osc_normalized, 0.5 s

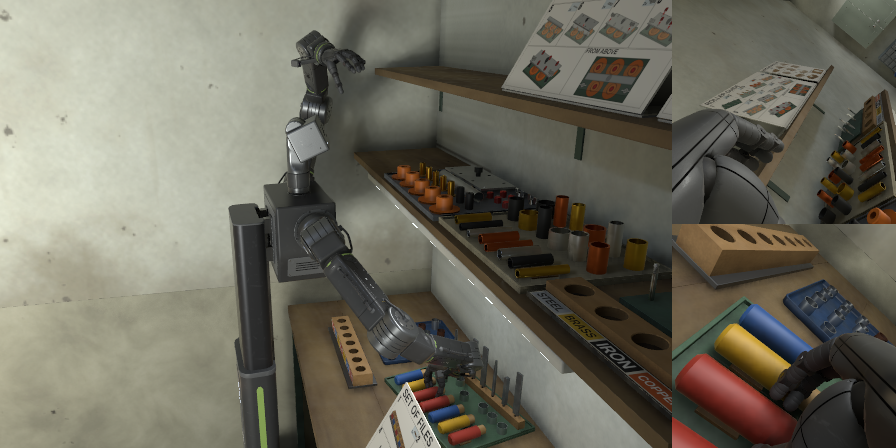R 374 -271 836, -11 9 -99, -14 98 10, 34, tips 13 16 105, 20 62 106, 5 62 105, -8 33 55, -18 33 50. L 181 -84 1701, 30 -53 -80, -18 79 -59, 81, tips 13 10 103, 18 -89 104, 3 -90 105, -11 -90 102, -24 -88 86. Base. Camera -227 -1563 1816, 23 92 -32, 97 -25 -2

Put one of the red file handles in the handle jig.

[-0.002, 0.003, -0.010, 0.000, 0.000, 0.000, 0.70, 0.000, 0.026, -0.006, 0.001, -0.025, -0.005, 0.000, -0.021, -0.005, 0.000, 0.000, 0.000, 0.000, 0.000, 0.000, -0.001, 0.002, 0.000, 0.000, 0.000, 0.000, -1.00, 0.000, 0.000, 0.000, 0.000, 0.000, 0.000, 0.000, 0.000, 0.000, 0.000, 0.000, 0.000, 0.000, 0.000, 0.000, 0.000, 0.000, 0.000]
